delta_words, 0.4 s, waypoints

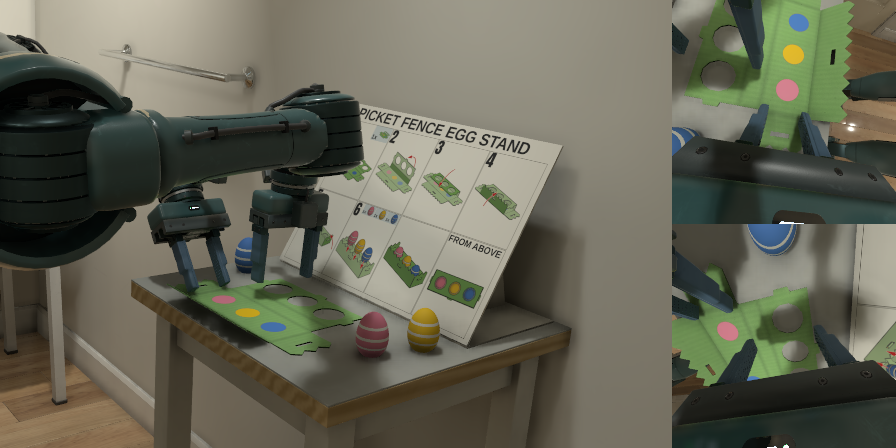R -50 384 1167, -5 100 -5, 76 7 65, 80. L -160 403 1155, 39 79 -47, -77 0 -64, 43. Base. Camera 421, 2 25 97, 100 -8 0

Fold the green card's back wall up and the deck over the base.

R right 4 down 25 away 3 tipaway 1 tipright 1 L down 8 tipaway 0 B500500500
